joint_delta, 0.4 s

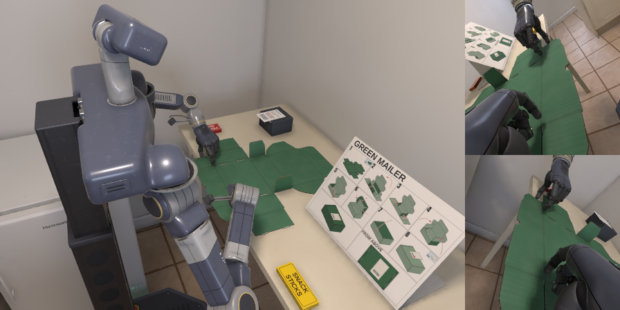R joints 62 41 -105 119 54 -57 -18, 328 2 17, 5 16 -99, 28 95 17, 47, tips 15 4 120, 15 87 120, 6 44 74, -10 40 66, -21 39 60. L joints 97 74 -107 100 119 -65 -86, 336 295 18, 4 -15 -99, -23 96 -16, 47, tips 14 -3 120, 15 -87 120, 6 -44 74, -10 -40 66, -22 -40 60. Torso joints 625. Base. Camera -25 -803 881, 32 74 -59, 92 -38 2

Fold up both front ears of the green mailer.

R452504557523500462541486t500505499m500500500r500500500l500500500 L500525520532523499529485t501494499i500500501m500500499l500500500 B500500500
